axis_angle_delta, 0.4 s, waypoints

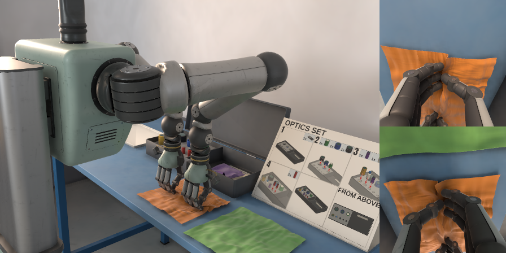R 415 -90 18, -1 0 -100, -100 5 1, 0, tips 0 -7 142, 23 6 145, 0 10 146, -23 8 145. L 425 55 17, -1 0 -100, 100 -5 -1, 0, tips 0 6 141, 23 -7 144, 0 -10 145, -23 -7 145. Base. Camera -415 -899 647, 66 69 -30, 72 -69 2

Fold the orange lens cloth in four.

right position: 0.0 0.0 0.3; gripper: 0.0; thumb: 0.0 0.5 -0.2; index: 0.0 -0.2 -0.1; middle: 0.0 -0.6 -0.2; ring: 0.0 -0.2 0.0
left position: 0.0 0.0 0.3; thumb: 0.0 -0.4 -0.1; index: 0.0 0.2 0.0; middle: 0.0 0.5 -0.1; ring: 0.0 0.2 0.0
base: 0.0 0.0 0.0
